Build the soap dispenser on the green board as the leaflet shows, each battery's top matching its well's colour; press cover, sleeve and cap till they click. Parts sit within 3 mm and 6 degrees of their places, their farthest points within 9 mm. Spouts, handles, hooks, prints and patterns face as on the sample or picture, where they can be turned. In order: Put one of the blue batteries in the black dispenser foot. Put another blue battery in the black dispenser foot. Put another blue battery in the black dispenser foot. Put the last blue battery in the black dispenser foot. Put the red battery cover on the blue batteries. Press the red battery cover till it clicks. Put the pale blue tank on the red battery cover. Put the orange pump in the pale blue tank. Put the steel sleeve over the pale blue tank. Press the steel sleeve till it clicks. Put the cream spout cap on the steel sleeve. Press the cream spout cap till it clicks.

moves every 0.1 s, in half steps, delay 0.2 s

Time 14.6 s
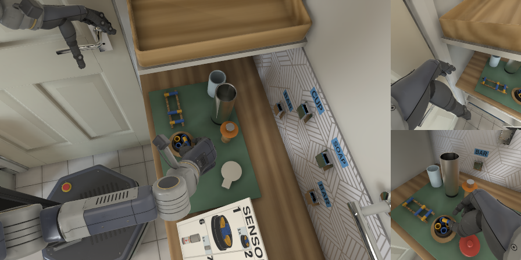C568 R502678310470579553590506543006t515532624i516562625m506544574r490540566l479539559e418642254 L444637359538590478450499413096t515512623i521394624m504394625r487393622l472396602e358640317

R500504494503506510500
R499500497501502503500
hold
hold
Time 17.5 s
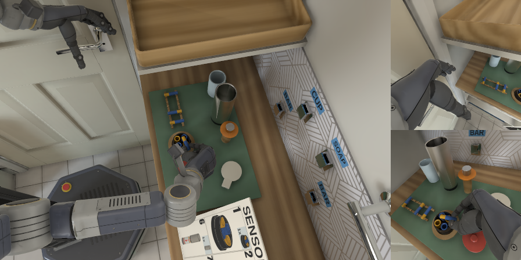C568 R501685310461572557590516541001t515534625i516555626m506544572r490540564l479539557e421641257 L444637359538590478450499413096t515512623i521394624m504394625r487393622l472396602e358640317

R490464509491476469500
R489468513485464454500
R486472514485458445500
R485476516485454443500
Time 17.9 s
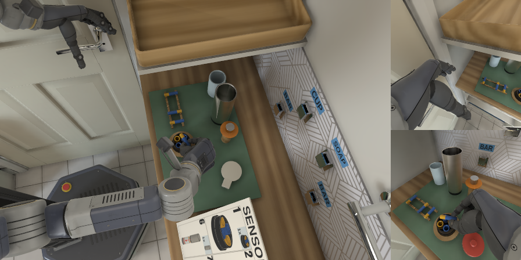C568 R500680312468582548585503552000t515535625i516556626m506544569r490541562l478540555e420642256 L444637359538590478450499413096t515512623i521394624m504394625r487393622l472396602e358640317

R484478515483454444500
R484482513481456444500t501506498m500500499r499500499
R484484513481456444500
R485486511482456446500
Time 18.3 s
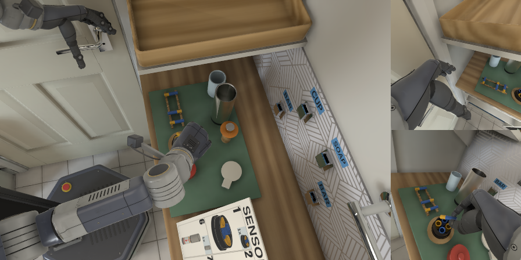C568 R498675315494595529558480579000t515535625i516556626m506544569r490541562l478540555e418643250 L444637359538590478450499413096t515512623i521394624m504394625r487393622l472396602e358640317

R486490510482456446500
R486494508481456444500
R487498506479456443500
R490504505481456444500
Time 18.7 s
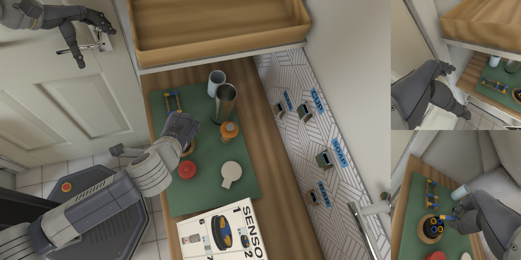C568 R496673317527595518518476595000t515535625i516556626m507544568r490541561l478540555e417644244 L444637359538590478450499413096t515512623i521394624m504394625r487393622l472396602e358640317

R492508503480456445500
R493514502481458448500
R493514502485466456500
R495510502491476469500
